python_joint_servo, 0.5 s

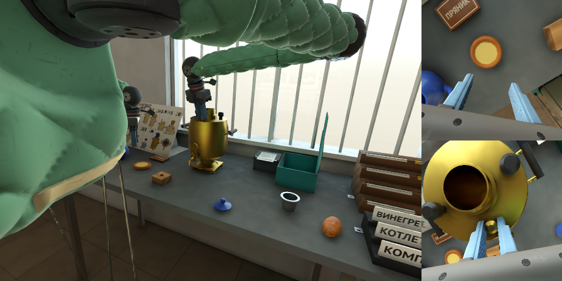R joints 91 32 -100 118 -109 85 -74, 680 -27 271, 25 -8 -96, -31 -95 0, 19. L joints 94 58 -121 129 73 -67 24, 553 256 141, 0 -1 -100, -77 -64 1, 59. Torso joints 784. Base. Camera -143 -465 437, 87 41 -28, 44 -90 3
right.servo_j([1.583, 0.567, -1.740, 2.066, -1.909, 1.492, -1.293])
right.gripper.move(0.019)
left.servo_j([1.645, 1.014, -2.120, 2.258, 1.273, -1.166, 0.421])
left.gripper.move(0.059)
torso.move(0.784)
base.move(0.000, 0.000, 0.000)

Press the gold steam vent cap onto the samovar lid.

right.servo_j([1.579, 0.566, -1.743, 2.062, -1.914, 1.489, -1.293])
right.gripper.move(0.010)
left.servo_j([1.644, 1.014, -2.120, 2.256, 1.274, -1.165, 0.419])
